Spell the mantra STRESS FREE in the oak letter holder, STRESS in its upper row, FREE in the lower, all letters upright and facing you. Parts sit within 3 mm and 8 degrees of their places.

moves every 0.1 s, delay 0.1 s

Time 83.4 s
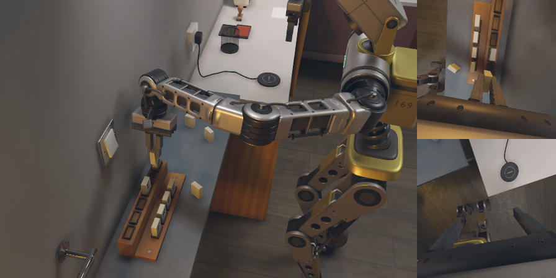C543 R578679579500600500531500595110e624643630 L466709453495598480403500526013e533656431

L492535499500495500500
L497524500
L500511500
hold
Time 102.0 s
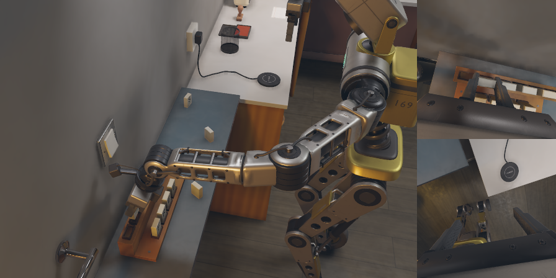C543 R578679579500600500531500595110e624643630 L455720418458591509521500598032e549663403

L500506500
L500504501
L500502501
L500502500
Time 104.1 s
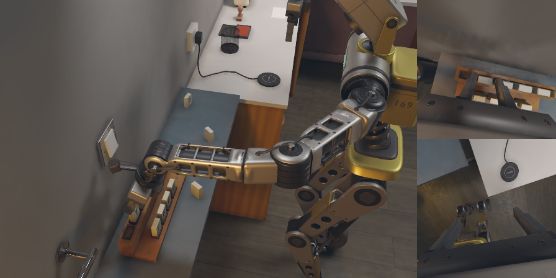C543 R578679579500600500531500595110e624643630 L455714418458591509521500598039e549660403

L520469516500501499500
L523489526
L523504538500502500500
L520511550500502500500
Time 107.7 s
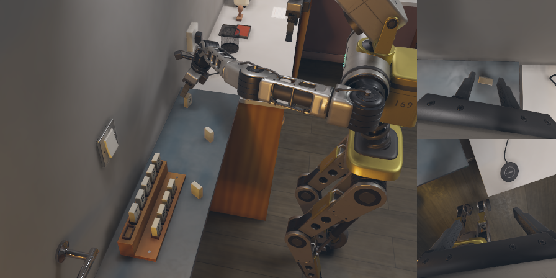C543 R578679579500600500531500595110e624643630 L484730561461591517540500592047e537668488

L500510500
L500515501
L500517500
L500516500
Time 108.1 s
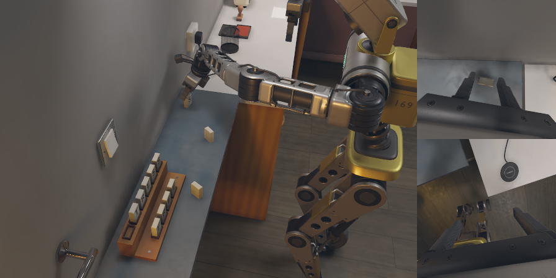C543 R578679579500600500531500595110e624643630 L484736561461591517540500592047e537672489

L500511500
L501507500
L500504500501500500476
hold
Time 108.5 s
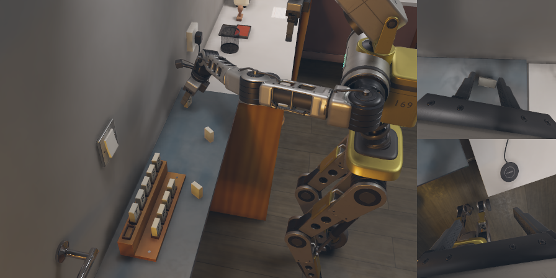C543 R578679579500600500531500595110e624643630 L484739561461591517540500592047e538674490

hold
hold
L500499499
L500494495e495491495
L498488486
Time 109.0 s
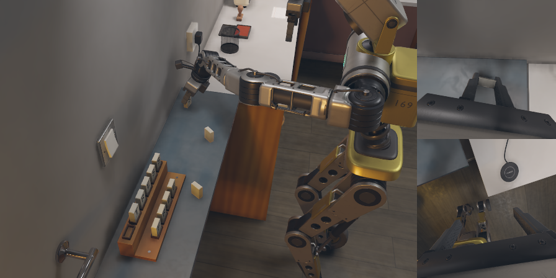C543 R578679579500600500531500595110e624643630 L484739561461591517540500592032e537673488

L495483468
L494481452
L493482441500499500500
L493483437e490480438
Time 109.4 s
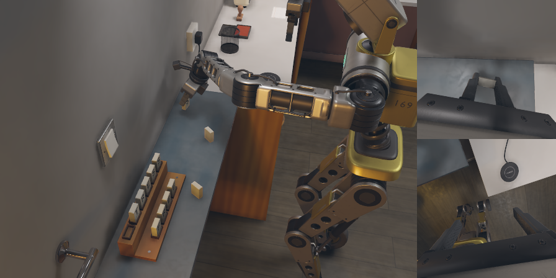C543 R578679579500600500531500595110e624643630 L482732545461590518540500592032e530665467

L493484436499498499500
L493484436499497499500
L492485435500497500500
L492484435500497500500e511489444
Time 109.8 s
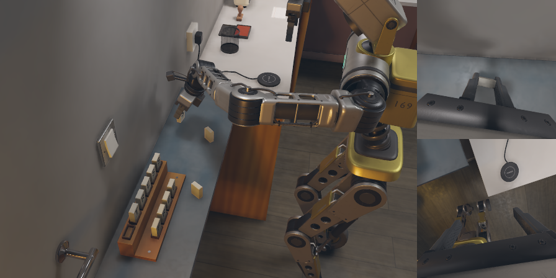C543 R578679579500600500531500595110e624644630 L479726522461591516537500593032e529660448

L492484436500497500500e514491449
L492484437499497500500e517494453
L493485436499497499500e521496454
L493485436500497499500e523498457
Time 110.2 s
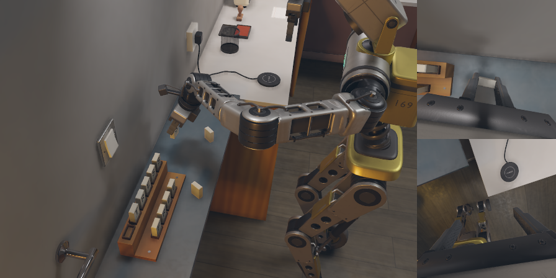C543 R578679579500600500531500595110e624643630 L475719491460590514533500594032e537656420

L492485436500497500500e524500461
L491485437e524501466
L491484437499497500500e524502470
L491484437500497500500e522502475
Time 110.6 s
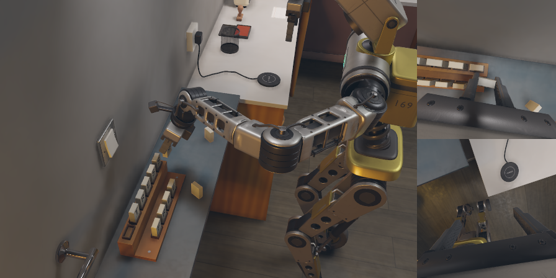C543 R578679579500600500531500595110e624643630 L473713466460591513530500595032e545657408

L490485437500497500500e521500479
L489485437500497500500
L488484437499497500500
L486484438499497500500
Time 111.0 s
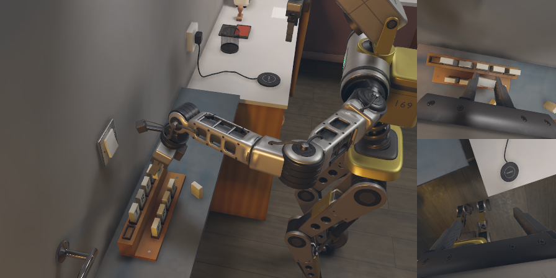C543 R578679579500600500531500595110e624643630 L468705436459591511525499597032e555658397

L483486441
L479489447500498500500
L475500461
L474514475
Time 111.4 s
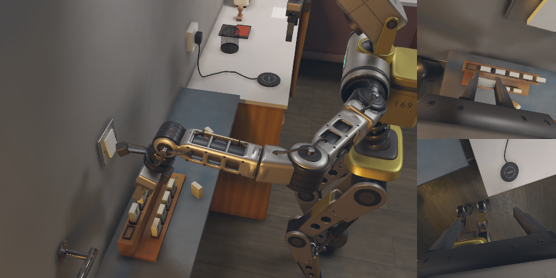C543 R578679579500600500531500595110e624643630 L460700412459591510522499597032e552658400

L479534487499499501500
L487547493e487512511
L494542497e494513505
L498527499e498509502
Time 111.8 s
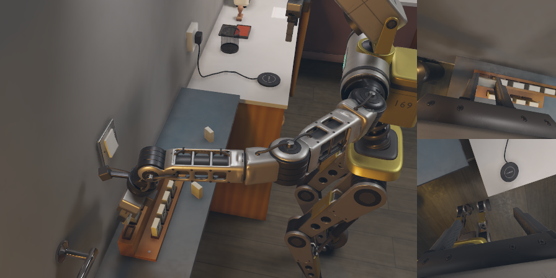C543 R578679579500600500531500595110e624644630 L452715406459591509521500598032e547662405

L500514501
hold
L500500501
hold
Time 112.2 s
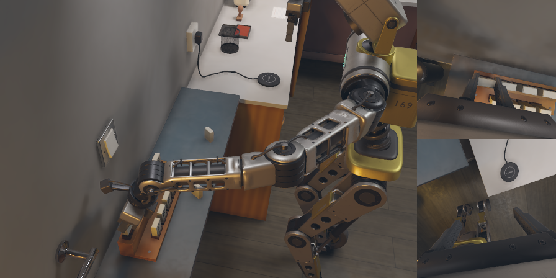C543 R578679579500600500531500595110e624643630 L452720406458590509521500598032e547663405

hold
hold
hold
L501500500
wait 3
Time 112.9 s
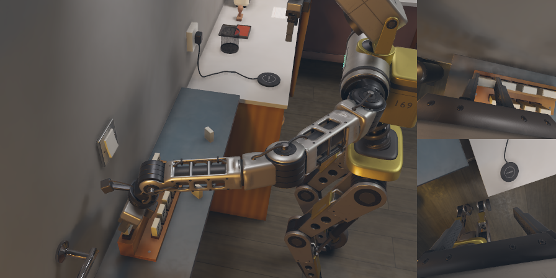C543 R578679579500600500531500595110e624643630 L452720406458590509521500598032e547663405

L499503501
L499505501500500499500
L499505500
L500504500
L500503500
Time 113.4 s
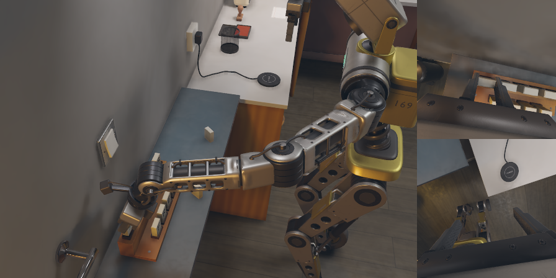C543 R578679579500600500531500595110e624643630 L452721406459591509521500598032e546664406

L500502500
L500503500
L500503500
L500504500
